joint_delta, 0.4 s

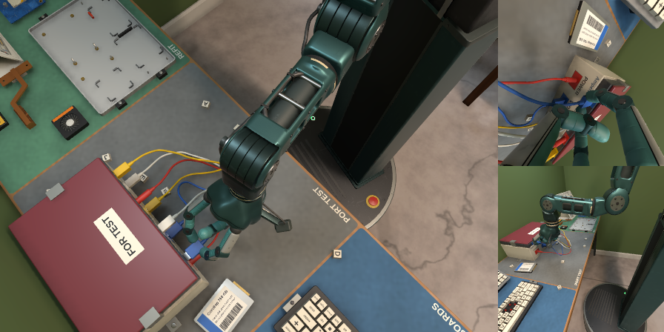R joints -25 2 96 -1 -92 14, 476 154 907, 70 13 -70, 69 13 71, 27, tips 0 29 107, 15 9 152, -16 9 151. Torso joints 823. Base. Camera 444 300 1594, -15 -31 -94, -87 50 -3

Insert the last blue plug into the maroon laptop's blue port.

R508511486501502492485t500500500i476486483m524486484 B500500500
